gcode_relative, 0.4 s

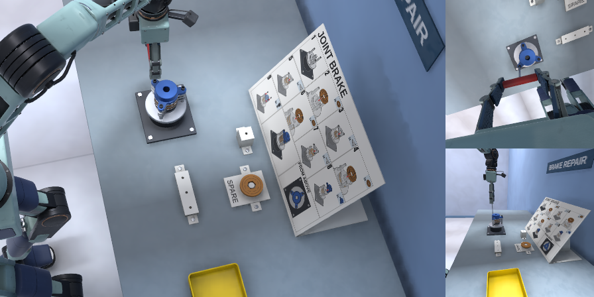R 461 211 1045, 0 1 -100, -9 -100 -1, 78. Base. Camera 278 -641 2384, 19 39 -90, 96 -25 9

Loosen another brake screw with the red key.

G91 G1 X1.0 Y1.7 Z-0.1 A-0.1 B0.5 C-50.8 S68.0
